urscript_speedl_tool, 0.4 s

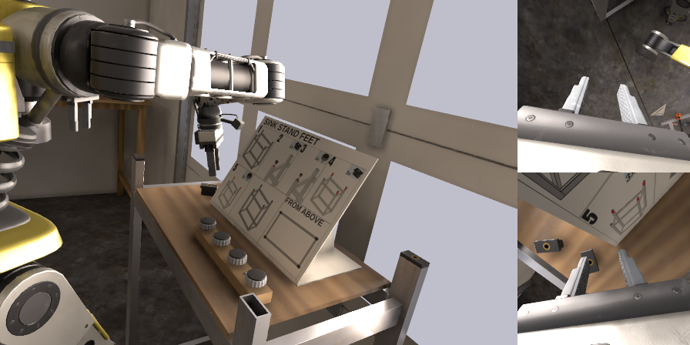R -84 322 987, 19 98 -1, -7 1 -100, 46. L -485 256 1020, 0 100 0, -18 0 -98, 46. Base. Camera 421, 4 30 95, 99 -14 0

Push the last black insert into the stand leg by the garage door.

speedl(in_tool([-0.046, -0.076, 0.075, 0.00, 0.02, -0.16]), a=5) # right
rq_move(148) # right
speedl(in_tool([0.000, 0.000, 0.000, 0.00, 0.00, 0.00]), a=5) # left
rq_move(149) # left
set_base([0.000, 0.000, 0.000])
